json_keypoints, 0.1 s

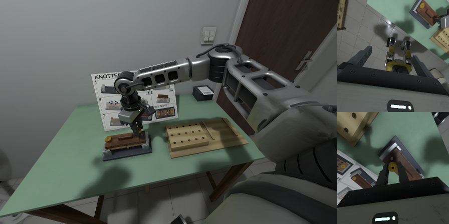R 460 -101 111, 0 0 -100, -65 76 0, 24. L 304 156 407, 0 0 -100, 0 -100 0, 110. Base. Head -31 39. Camera 113 -44 471, 67 -40 -63, -52 -86 0
{"right": {"points": [460.5, -101.4, 230.6, 474.7, -117.9, 110.5, 445.8, -84.2, 110.6]}, "left": {"points": [303.5, 156.2, 526.9, 303.8, 91.4, 406.8, 303.7, 221.4, 407.0]}, "base": [0.0, 0.0, 0.000], "head": [-0.541, 0.681]}

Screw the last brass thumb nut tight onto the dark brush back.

{"right": {"points": [458.1, -103.6, 229.8, 464.8, -110.8, 109.8, 450.9, -95.8, 109.9]}, "base": [-0.2, 0.0, 0.000]}
